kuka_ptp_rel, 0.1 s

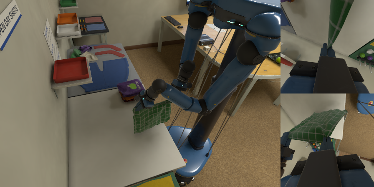R joints -58 -10 139 -14 -101 138, 308 44 295, 44 25 -86, -89 -1 -46, 2. L joints -15 12 115 8 -99 -158, 547 60 298, 41 -25 -88, -1 96 -28, 6. Torso joints 796. Base. Camera 752 678 1023, -24 -69 -68, -95 31 3

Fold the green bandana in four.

R: PTP_REL {A1 0.38, A2 -0.69, A3 -0.59, A4 0.84, A5 1.18, A6 0.40}
R: GRIP(0.0)
L: PTP_REL {A1 -0.15, A2 -0.50, A3 0.19, A4 -0.07, A5 0.32, A6 0.08}
L: GRIP(0.0)
